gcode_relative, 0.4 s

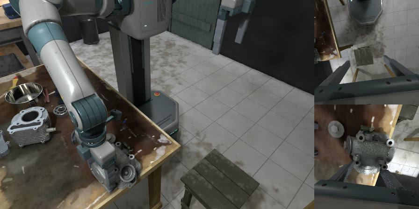R 603 -630 41, 0 -7 -100, 100 8 0, 96. L 616 -73 310, 0 0 -100, 0 100 0, 128. Camera 968 -717 633, -56 49 -67, 65 76 1

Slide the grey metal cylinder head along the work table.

T1 G91 G1 X-2.4 Y-6.9 Z-0.8 A0.1 B0.0 C1.9 S83.6
